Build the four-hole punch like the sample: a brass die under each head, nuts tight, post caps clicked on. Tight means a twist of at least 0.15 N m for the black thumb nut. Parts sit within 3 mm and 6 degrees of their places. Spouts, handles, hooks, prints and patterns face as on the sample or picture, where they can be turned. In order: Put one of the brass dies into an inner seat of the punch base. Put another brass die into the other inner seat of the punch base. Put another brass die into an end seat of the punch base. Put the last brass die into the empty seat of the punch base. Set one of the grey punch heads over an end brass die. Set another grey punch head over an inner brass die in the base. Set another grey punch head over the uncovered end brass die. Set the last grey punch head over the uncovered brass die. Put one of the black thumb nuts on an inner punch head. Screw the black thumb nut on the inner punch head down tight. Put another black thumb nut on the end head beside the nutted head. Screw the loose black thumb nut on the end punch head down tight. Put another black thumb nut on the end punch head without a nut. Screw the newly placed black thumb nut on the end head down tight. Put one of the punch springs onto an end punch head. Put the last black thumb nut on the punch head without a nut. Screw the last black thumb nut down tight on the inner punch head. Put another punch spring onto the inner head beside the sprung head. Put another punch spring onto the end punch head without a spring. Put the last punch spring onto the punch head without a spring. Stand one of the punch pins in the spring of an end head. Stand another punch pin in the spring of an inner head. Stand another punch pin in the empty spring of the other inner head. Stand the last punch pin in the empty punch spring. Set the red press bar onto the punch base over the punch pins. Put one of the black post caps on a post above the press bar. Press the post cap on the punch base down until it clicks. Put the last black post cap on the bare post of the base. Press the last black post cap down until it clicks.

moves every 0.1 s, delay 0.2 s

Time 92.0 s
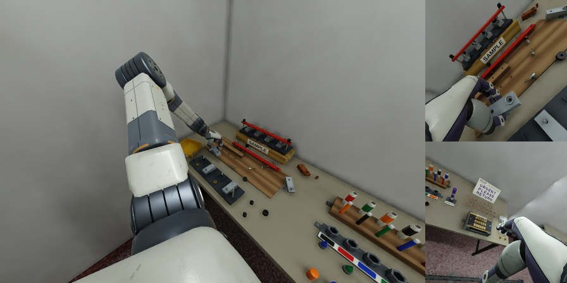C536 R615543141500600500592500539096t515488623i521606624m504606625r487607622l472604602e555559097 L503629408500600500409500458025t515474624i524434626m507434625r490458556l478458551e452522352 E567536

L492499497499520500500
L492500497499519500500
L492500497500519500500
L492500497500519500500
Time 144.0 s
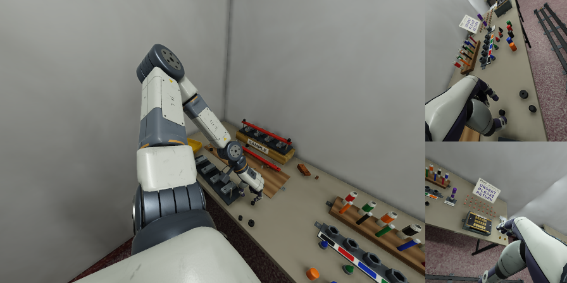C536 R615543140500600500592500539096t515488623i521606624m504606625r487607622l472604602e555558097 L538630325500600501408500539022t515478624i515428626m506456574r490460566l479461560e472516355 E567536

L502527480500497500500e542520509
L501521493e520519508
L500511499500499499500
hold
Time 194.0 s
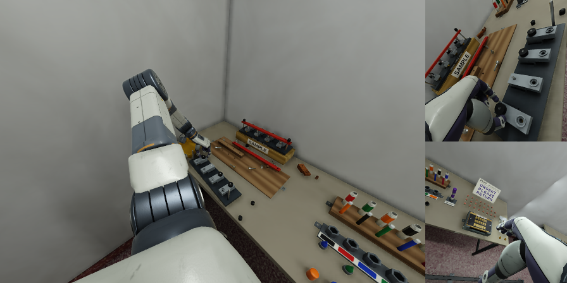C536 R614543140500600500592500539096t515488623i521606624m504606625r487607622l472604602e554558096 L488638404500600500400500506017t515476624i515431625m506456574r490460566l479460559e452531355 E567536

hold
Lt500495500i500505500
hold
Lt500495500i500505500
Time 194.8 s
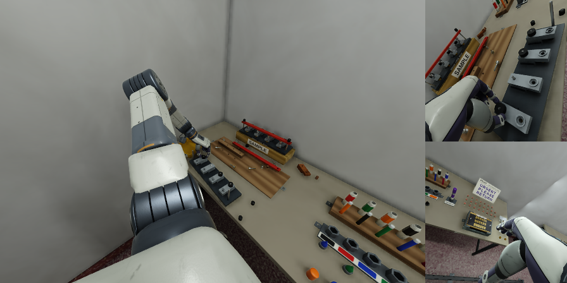C536 R615543140500600500592500539096t515488623i521606624m504606625r487607622l472604602e555559097 L488638404500600500400500506013t515474625i515436626m506456574r490460566l479460559e452531356 E567536

Lt503473491i504523490m500500497r500500497l500500497
Lt504465486i506531485
Lm500500497r500500497
Lm500500497r500500497l501499498
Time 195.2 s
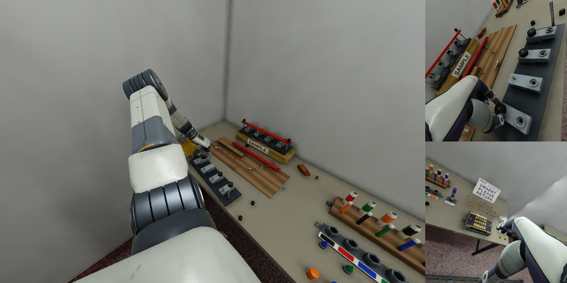C536 R615543140500600500592500539096t515488623i521606624m504606625r487607622l472604602e555559097 L488638404500600500400500506009t514471624i515439625m507456572r490460564l478460557e452531356 E567536

Lm500500497l501499498
Lt505467486m500500497r500500497l501499498
hold
Lm500500497r500499497l500500498
hold
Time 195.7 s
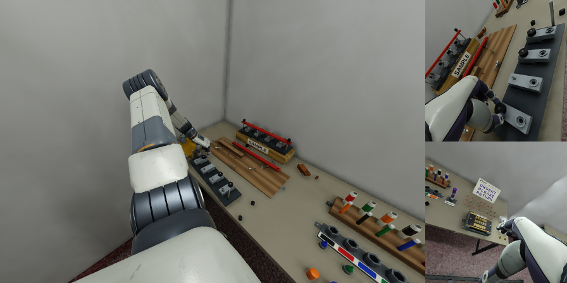C536 R615543140500600500592500539096t515488623i521606624m504606625r487607622l472604602e555559097 L488638404500600500400500506009t514471624i516439625m507456568r490460560l479459554e452531356 E567536

Lm500500497r500499498l500500498
hold
L501499499m500499497r499499499l500499499
hold
hold
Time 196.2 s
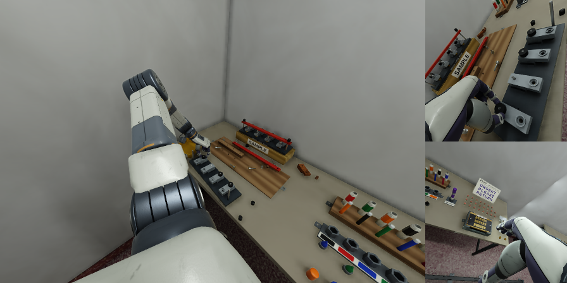C536 R615543140500600500592500539096t515488623i521606624m504606625r487607622l472604602e555559097 L488638404500600500400500506009t514471624i516439625m507456564r490459557l479459552e452531356 E567536

L501499499500507500500r500499499l500500499
L501499499500515500500
L501499500500519500500
L501499499500520500500
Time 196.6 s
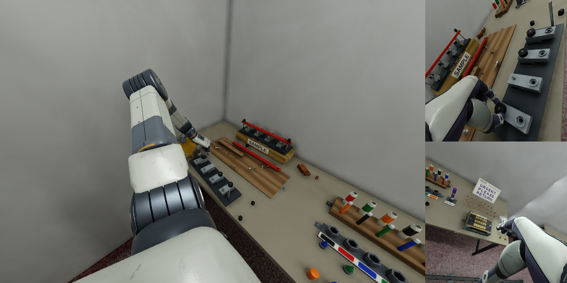C536 R615543140500600500592500539096t515488623i521606624m504606625r487607622l472604602e555559096 L488638404500600500401500512009t515471624i516439625m507455563r490458556l478458551e452532356 E567536

L501499499500520500500
L500499499500520500500
L500499499500520500500
L500499499500520500500
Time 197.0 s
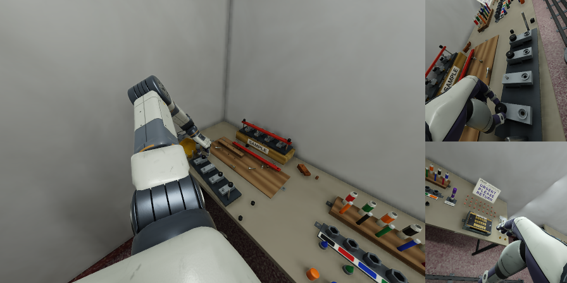C536 R615543140500600500592500539096t515488623i521606624m504606625r487607622l472604602e555558096 L488638404500600500408500539009t516471624i516439625m507455563r490458556l478459551e453538358 E567536

L500499499500519500500
L500499499500519500500
L500499499500520500500
L500499499500520500500
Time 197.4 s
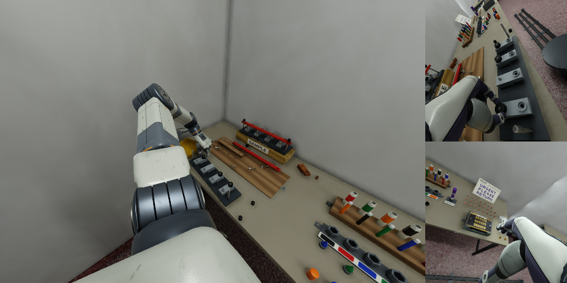C536 R615543140500600500592500539096t515488623i521606624m504606625r487607622l472604602e555558096 L488638404500600500422500563009t517471624i516439625m507455563r490458556l478459551e454544359 E567536

L500499499500519500500
L500499499500519501500
L500499499500520501500
L500499500500519500500
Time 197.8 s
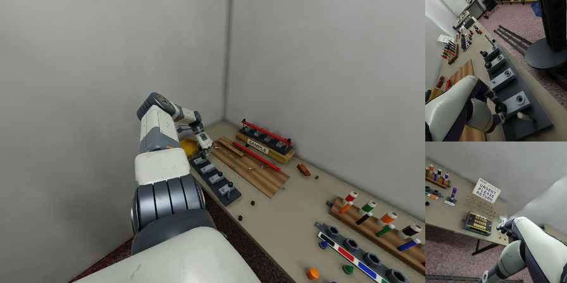C536 R615543140500600500592500539096t515488623i521606624m504606625r487607622l472604602e554558096 L488638404501600500443500582009t518471624i515439625m507455563r490458556l478459551e453552360 E567536

L499499500500519500500t499467486r500499500
L499499499500519501500
L499499499500520501500
L499499500500519500500
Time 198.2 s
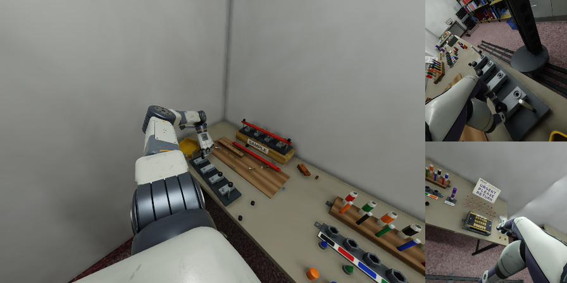C536 R614543140500600500592500539096t515488623i521606624m504606625r487607622l472604602e554558096 L488638404501600500467500595009t519470624i515438625m507455563r490457556l478459551e454563360 E567536

L499499500500514500500
L499499500500510501500t496469487
L499499500500507501500
L499499500500507500500
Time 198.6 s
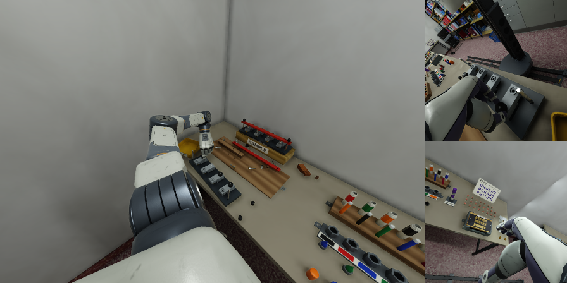C536 R614543140500600500592500539096t515488623i521606624m504606625r487607622l472604602e554558097 L488638404501600500490500599008t520470624i515438625m507455563r490457556l478459551e456569360 E567536

L499499500501507500500
L499499500501507500500
L499499500500507500500
L499499500500507500500t494469487
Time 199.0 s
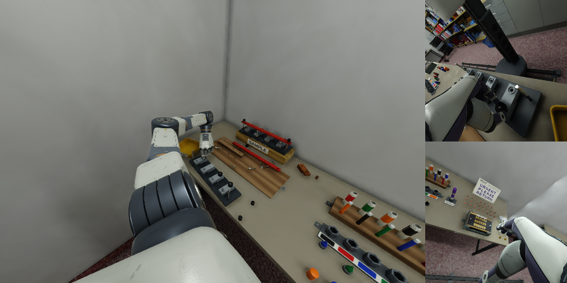C536 R614543140500600500592500539096t515488623i521606624m504606625r487607622l472604602e554558097 L488638404500600500499500600008t520469624i515438625m507455563r490457556l478459551e456569360 E567536

L500500500500499500500
hold
hold
L499500500i506532484
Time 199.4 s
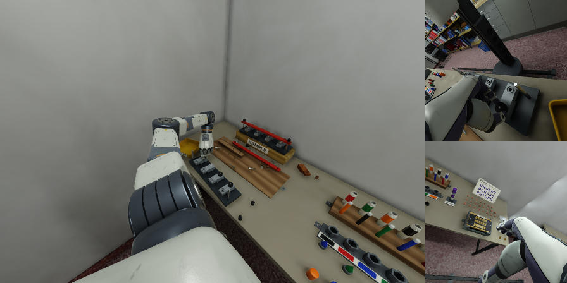C536 R614543140500600500592500539096t515488623i521606624m504606625r487607622l472604602e554559097 L488638404500600500502500600008t519469624i515438625m507455563r490457556l478459551e457570360 E567536

R500500500
Lt496476491i504525489
Lt498492498i502509498
Lt500501500i497499500
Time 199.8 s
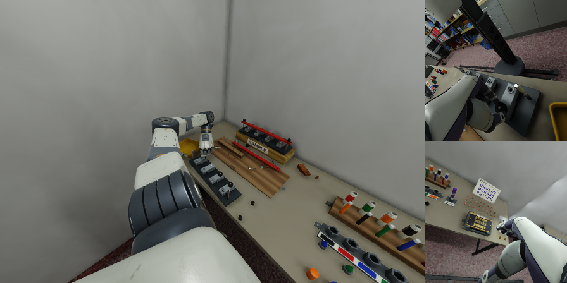C536 R614543140500600500592500539096t515488623i521606624m504606625r487607622l472604602e554559097 L488638404501600500501500600009t519470624i516438625m507455563r490457556l478459551e457570360 E567536

L498500500t500503500i492497500
Lt500504499i497496499
Lt499505500i498494499m500501505r500502503l500501503
Lt498503500i499496500m500501506r500501503
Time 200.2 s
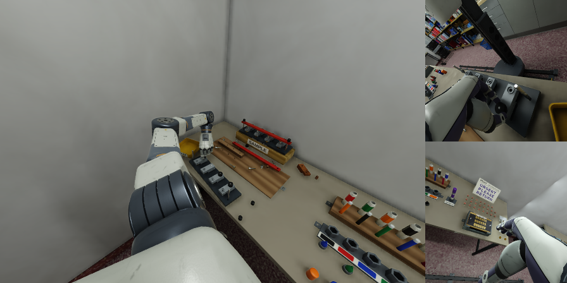C536 R614543140500600500592500539096t515488623i521606624m504606625r487607622l472604602e555559097 L488638404501600500502500600013t518473624i516435626m507455563r490457556l478459551e457570360 E567536

Lt498501500m500500506r500502506l501502506
Lt498500500m499499504l501501503
Lm499499504
L500498500m500500502r500500502l500500502
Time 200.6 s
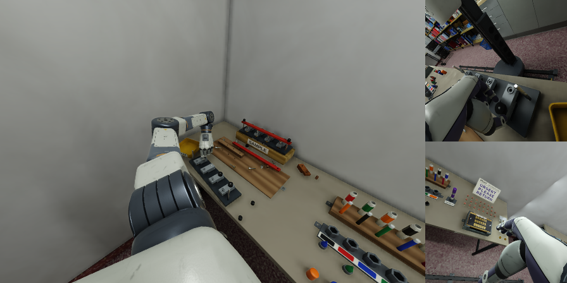C536 R614543140500600500592500539096t515488623i521606624m504606625r487607622l472604602e554559097 L488638404500600500502500600018t516476624i515430626m507456569r490459561l478461555e457570361 E567536

L501492500m500500502r500500502
L504485499500499500500t499497500i500504500m500501503r500500503l500500503
L520484497500497500500t500492499i501510498m500501502
L537486495500494500500t500497500i500503500m500501502
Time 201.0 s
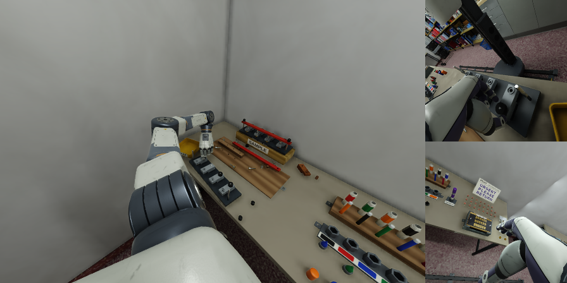C536 R614543140500600500592500539096t515488623i521606624m504606625r487607622l472604602e554559096 L488636404501600500502500600018t515476624i515430626m506456572r490459564l478461558e456568361 E567536

L550491493500491500500t501491498i502510497m500500499r500500499l501500500
L553494492500489500500t500502501i500497501m500500501r500500501l501500500
L554497492500487500500
L552498492500486500500
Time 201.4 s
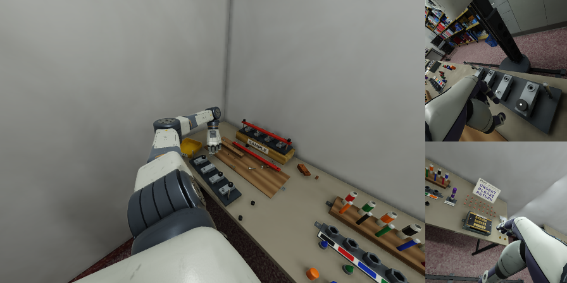C536 R614543140500600500592500539096t515488623i521606624m504606625r487607622l472604602e554559097 L504631401500600500492500600006t516469623i516439624m506457573r490459565l479461559e462574361 E567536

L552499492500484500500i499498500
L551500492500484500500
L551501492500484500500
L550502492501485500500
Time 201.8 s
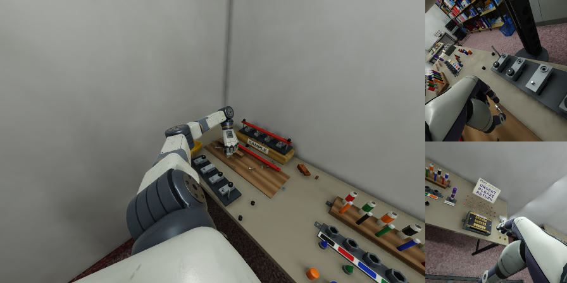C536 R614543140500600500592500539096t515488623i521606624m504606625r487607622l472604602e555559097 L526630398500600500471500596013t515473625i515434626m506457574r490459566l479461559e473580361 E567536

L551502493501485499500
L552503493500485499500
L552505492500486500500
L551507492500488500500
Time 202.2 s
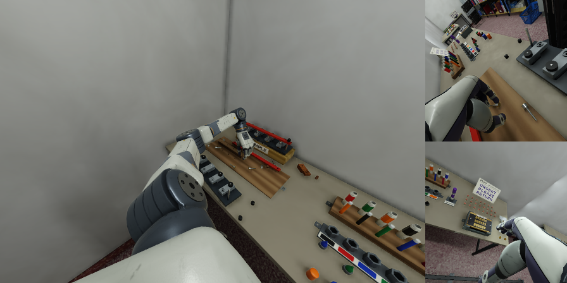C536 R614543140500600500592500539096t515488623i521606624m504606625r487607622l472604602e555559097 L547631395500600501451499587013t515473625i515434625m506457574r490459566l479461559e484585361 E567536

L546510493500491499500
L539513494500493499500
L524513496501495500500
L512511498
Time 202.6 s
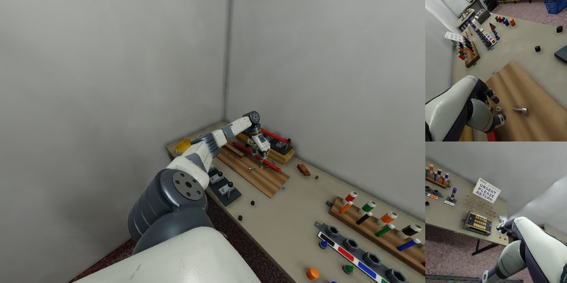C536 R614543140500600500592500539096t515488623i521606624m504606625r487607622l472604602e554559097 L567634391500600500438500579013t515473625i515434625m506457574r490459566l479461559e497587358 E567536

L503507500
hold
hold
hold
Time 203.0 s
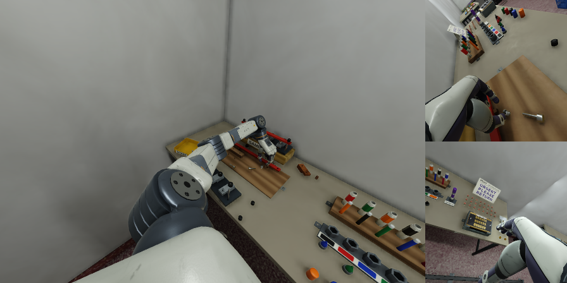C536 R614543140500600500592500539096t515488623i521606624m504606625r487607622l472604602e555559097 L572638390499600501435499576013t515473625i515434625m506457574r490459566l479461559e500588357 E567536

L499506502
L499513503
L500516503
L500515502t500493500i501505500
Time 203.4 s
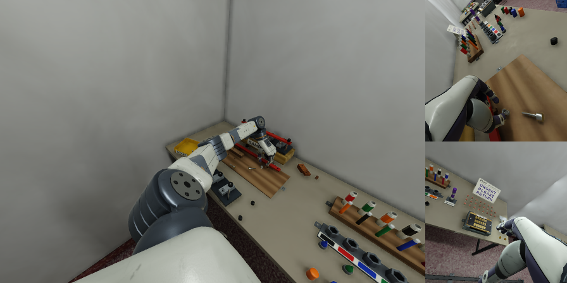C536 R614543140500600500592500539096t515488623i521606624m504606625r487607622l472604602e555559097 L572641391499600501436499576013t515473625i515434625m506457574r490459566l479461559e501589357 E567536

L500511501
L500508500i500505500
L500504500t500494500i500505500
Lt500495500i500505500
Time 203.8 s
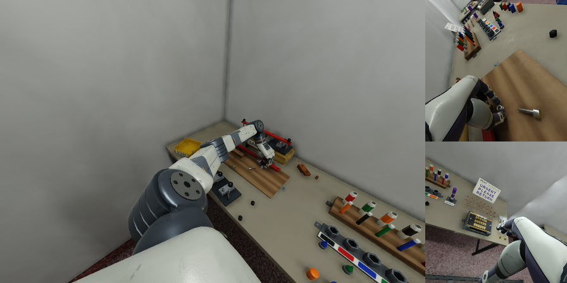C536 R614543140500600500592500539096t515488623i521606624m504606625r487607622l472604602e554559097 L572646392500600501436499576004t515467625i516439625m506457574r490459566l479461559e503590356 E567536

hold
Lt500495498i501504498m500500499r500500499
Lt501491497i502508497m500500497r500500497l500500498
Lt501488495i502511495
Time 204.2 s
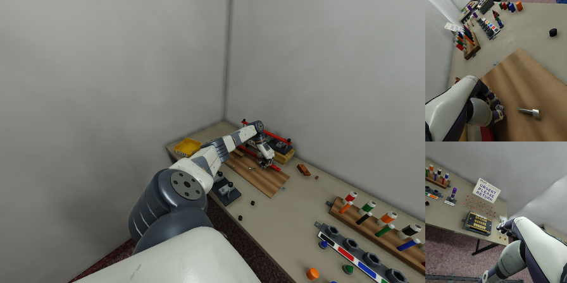C536 R614543140500600500592500539096t515488623i521606624m504606625r487607622l472604602e554559097 L572646392500600501436499576001t515464625i516441626m506457574r490459566l479461559e503590356 E567536

Li501511496m500500497r500500497l500500497
L500496500i501512496m500500497r500500497
L500488500i502511497m500500497r500500497l501499498
L495478496500498500500m500500497r500500497l501499498
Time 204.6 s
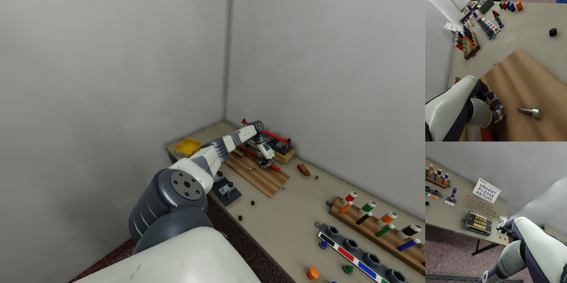C536 R614543140500600500592500539096t515488623i521606624m504606625r487607622l472604602e554559097 L572646392499600501436499576000t515463624i516442625m506456571r490459562l479461556e503590356 E567536

L485469489500495500500e462503506
L473469481500492499500t502489497m500500497r500500497l500500498
L463475475499490499500
L459484471499488500500t503489497m500500497r500499497l500500498
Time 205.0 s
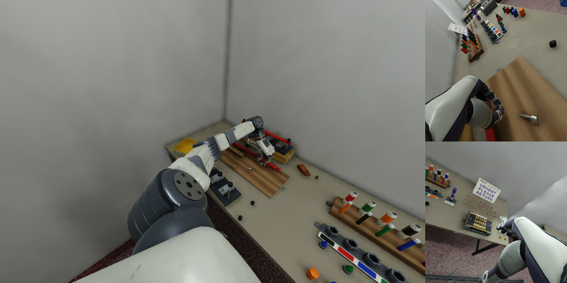C536 R614543140500600500592500539096t515488623i521606624m504606625r487607622l472604602e554559097 L566635388500600501431499572000t514463624i516442625m507456567r490459560l479460554e488590358 E567536

L459490470499487500500e425459504
L463494471499488499500m500499497l500499499e435431505
L468496474499489499500r499499499l500499499e456408505
L473498476499490500500e482401501
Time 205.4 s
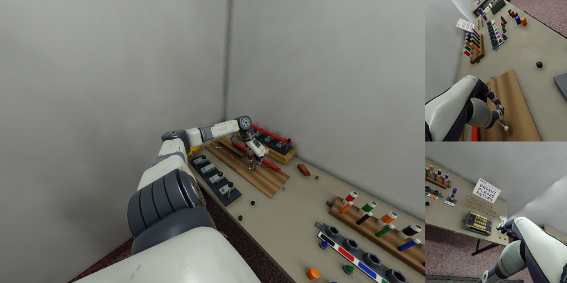C536 R614543140500600500592500539096t515488623i521606624m504606625r487607622l472604602e554559096 L549630376500600501420499559000t515463624i517442625m507456564r491459557l479459552e458574360 E567536

L472500478499489500500e495406494
L466501475499487500500e495421486
L459501473500485499500e485443479
L454501470500485499500
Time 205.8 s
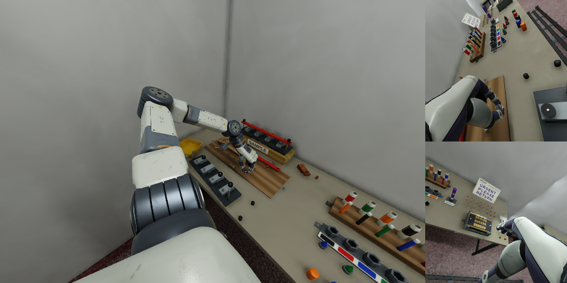C536 R614543140500600500592500539096t515488623i521606624m504606625r487607622l472604602e554559097 L537629365500600500411500546000t515463624i517442625m507455563r490458556l478459551e453537358 E567536

L456503470500488500500
L460506472500491500500
L469509477500493500500
L481510485
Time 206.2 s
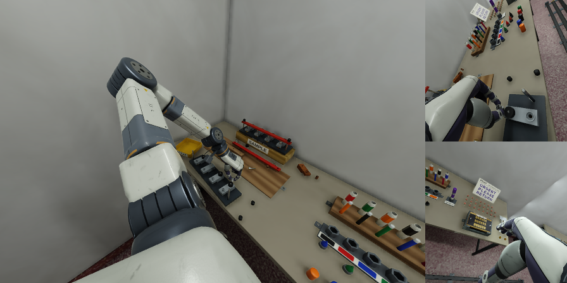C536 R614543140500600500592500539096t515488623i521606624m504606625r487607622l472604602e555558097 L520630353501600501404500530000t515463624i517442625m507455563r490458556l478459551e444523349 E567536

L490509493499499501500
L496506498
hold
hold
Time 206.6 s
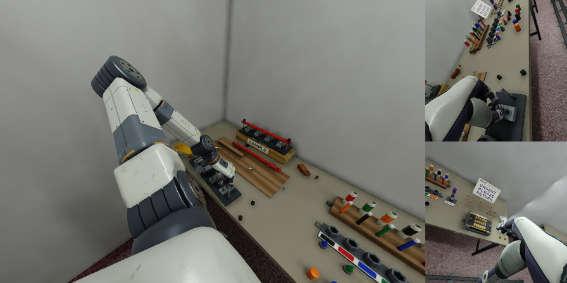C536 R614543140500600500592500539096t515488623i521606624m504606625r487607622l472604602e555558097 L514633349500600500403500526000t515463624i517442625m507455563r490458556l478459551e440523347 E567536

hold
L497502500495500506500
L495504500492499510500
L497505500493499508500
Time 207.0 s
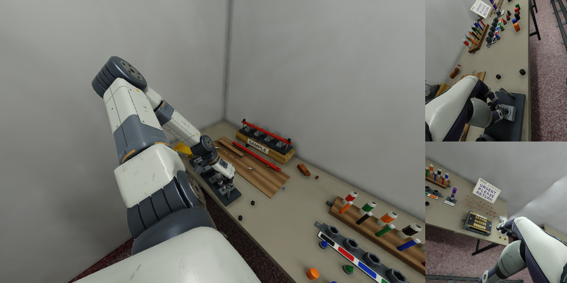C536 R614543140500600500592500539096t515488623i521606624m504606625r487607622l472604602e555558097 L513634349497600498404498526000t515463624i517442625m507455563r490458556l478459551e442522348 E567536

L501505501497500503500
L502505501t503489496r500499499
L501505501501500499500
L498504500504500494500
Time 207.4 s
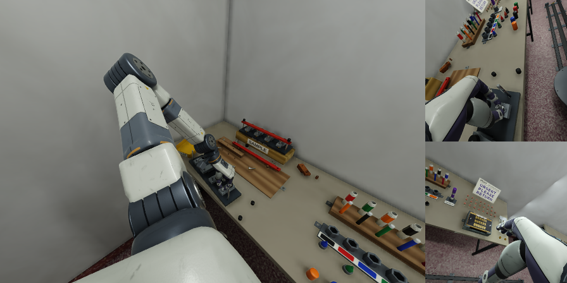C536 R614543140500600500592500539096t515488623i521606624m504606625r487607622l472604602e554558097 L513636349490599491404493526000t516463624i517442625m507455563r490458556l478459551e447522350 E567536

L496502498506500489500
L497501497505500491500
L498501498503500496500
hold
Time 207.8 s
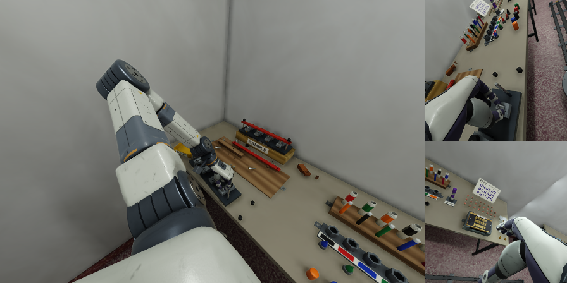C536 R614543140500600500592500539096t515488623i521606624m504606625r487607622l472604602e555558097 L512637349501600498403502526000t516463624i517442626m507455563r490457556l478459551e439526348 E567536

hold
hold
Lt501494498i500506498
Lt500499500i500499500
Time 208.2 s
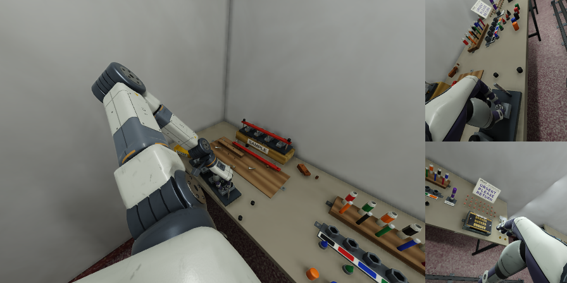C536 R614543140500600500592500539096t515488623i521606624m504606625r487607622l472604602e554558097 L512637349501600499403502526000t516463624i517442626m507455563r490457556l478459551e438526347 E567536

Lt500502500i500498500
Lt500504500i500496500
Lt501504500i500496500
Lm500500501r500500501
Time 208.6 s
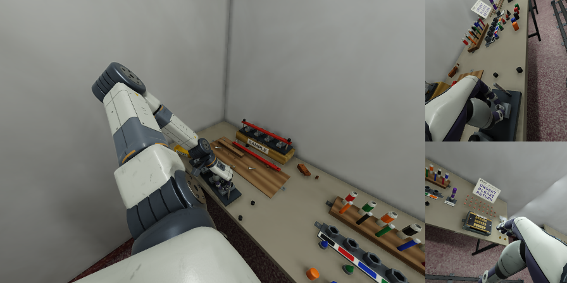C536 R614543140500600500592500539096t515488623i521606624m504606625r487607622l472604602e555558097 L512637348501600498403502526004t516466624i516439626m507455563r490457556l478459551e438526347 E567536

Lt499502500i499499500m500500502r500503503l501502503
Lt499502500m500502507r500502506l500502505
Lm500501508r500501504
Lt499501500m500500504r500500503
